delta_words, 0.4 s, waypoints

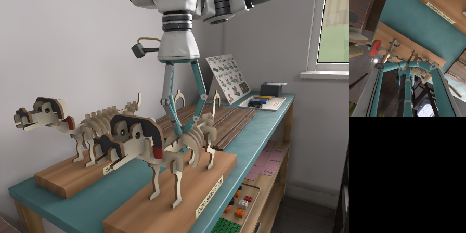R 5 177 489, -1 100 -2, 53 2 85, 2, tips 0 -9 201, 5 4 199, -5 4 199. Base. Camera 342, -1 29 96, 100 5 0

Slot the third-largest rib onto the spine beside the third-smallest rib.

R right 1 down 8 tipaway 0 close 2t500510496i497494498m503493498 B500500500
